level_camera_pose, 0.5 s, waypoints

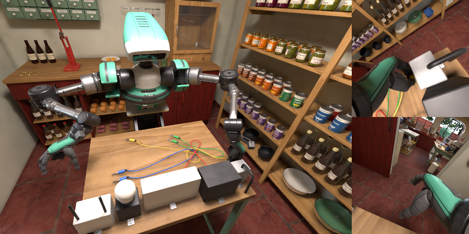R -419 553 398, -4 94 -34, -94 -16 -31, 91, tips 15 -7 124, 24 97 126, 6 101 125, -10 40 67, -21 39 60. L 294 615 506, -29 93 -20, -86 -35 -36, 5, tips 15 -38 124, 24 -60 126, 7 -57 125, -10 -43 57, -22 -41 51. Base. Camera 658, 3 58 81, 100 -5 0
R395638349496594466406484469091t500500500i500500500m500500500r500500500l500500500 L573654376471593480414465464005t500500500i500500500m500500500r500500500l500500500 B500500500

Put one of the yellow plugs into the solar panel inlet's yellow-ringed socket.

R402638357498595468401495491047t500525500i500477500m500477500r500501500 L574654376470594481414465463025t500511501i500494500m499490500r500503509l500502507 B501500500
